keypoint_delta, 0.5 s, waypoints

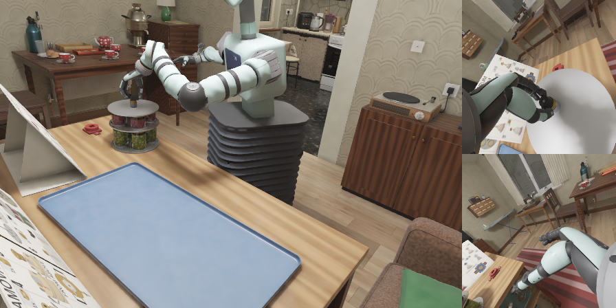R -263 384 1736, -46 29 -84, -85 11 51, 81, tips 13 -10 103, 18 89 104, 3 90 105. L -352 402 1224, 1 100 0, 100 0 -9, 30, tips 15 -18 104, 17 -61 105, 3 -60 105. Base. Camera 607, 4 45 89, 100 -8 0

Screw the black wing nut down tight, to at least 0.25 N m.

R500500500500501501500500501 L498500501500501479502501519t491500500i501499500m500500500 B500500500
